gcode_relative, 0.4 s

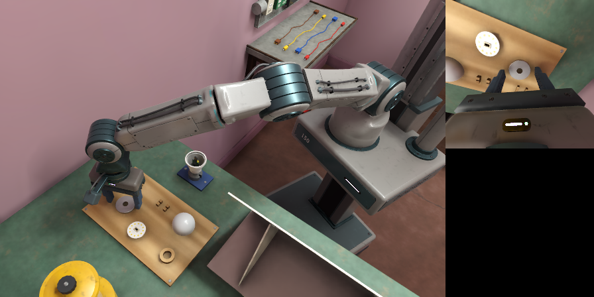R 733 -117 33, -1 0 -100, 73 -68 -1, 64. Camera 791 342 738, -39 -53 -75, -85 52 9

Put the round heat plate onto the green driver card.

G91 G1 X0.0 Y0.3 Z-6.0
